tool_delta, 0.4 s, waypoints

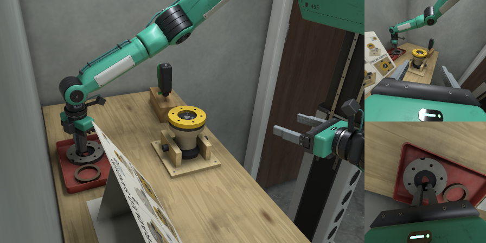R -308 667 904, 0 100 1, 82 1 -57, 14. L 282 418 687, -62 17 77, 78 0 63, 85. Base. Camera 710, 2 52 85, 100 -4 0

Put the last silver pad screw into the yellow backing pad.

R498502517 L500500500 B500500500
